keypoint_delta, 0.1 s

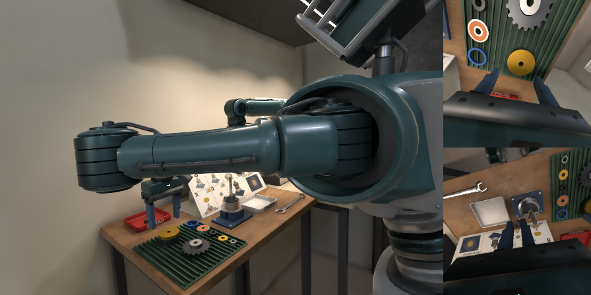R 52 175 757, 1 100 1, -69 1 -73, 16. L -182 279 621, -4 100 3, -65 0 -76, 73. Base. Camera 1227, -1 13 99, 100 6 0

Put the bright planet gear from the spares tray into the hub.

R485501468494499493506499505 L507511488507501498512499494 B500500500
